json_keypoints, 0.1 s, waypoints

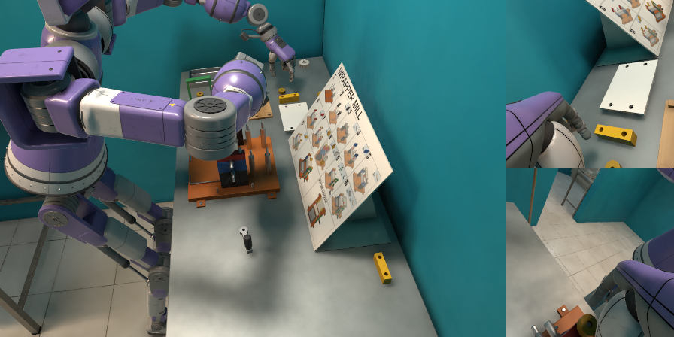R 338 -79 156, 0 0 -100, -91 -42 0, 39, tips 15 10 124, 15 84 125, 7 43 74, -10 40 66. L 564 362 72, 0 0 -100, -76 65 0, 36, tips 15 -12 125, 15 -82 126, 6 -43 74, -10 -40 66. Base. Camera 408 -871 878, 1 70 -71, 99 -9 -7
{"right": {"points": [338.5, -79.4, 275.7, 364.6, -66.7, 155.6, 311.3, -91.2, 155.8], "thumb": [15.4, 10.0, 124.3], "index": [15.4, 83.7, 125.1], "middle": [6.7, 43.4, 73.6], "ring": [-9.9, 40.1, 66.0]}, "left": {"points": [563.6, 361.5, 192.2, 542.8, 379.6, 72.1, 585.3, 343.7, 72.2], "thumb": [15.1, -11.9, 124.5], "index": [14.8, -81.7, 125.6], "middle": [6.2, -43.4, 74.2], "ring": [-9.8, -40.4, 65.7]}, "base": [0.0, 0.0, 0.000]}

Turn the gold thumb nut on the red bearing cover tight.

{"right": {"points": [338.3, -78.8, 276.0, 353.6, -67.1, 156.0, 321.6, -89.8, 156.1], "thumb": [15.4, 23.5, 124.3], "index": [15.4, 69.7, 125.1], "middle": [6.7, 43.4, 73.7], "ring": [-9.9, 40.0, 65.1]}, "left": {"points": [563.3, 361.7, 192.6, 542.7, 379.5, 72.5, 584.5, 343.6, 72.7], "thumb": [15.2, -11.7, 124.5], "index": [14.8, -81.6, 125.6], "middle": [6.2, -43.5, 73.6], "ring": [-9.8, -41.0, 64.9]}, "base": [0.3, -0.2, -0.001]}
